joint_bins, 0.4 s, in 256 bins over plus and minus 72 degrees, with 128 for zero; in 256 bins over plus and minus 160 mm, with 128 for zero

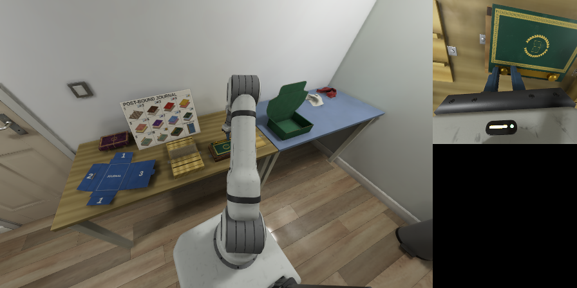R joints 29 47 90 0 44 -37, 586 -288 77, 0 0 -100, -15 99 0, 23. Torso joints 506. Base. Camera -5 114 758, 61 -31 -73, -45 -89 0

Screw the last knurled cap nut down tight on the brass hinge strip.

128 128 128 128 128 128 1 128 128 128 128
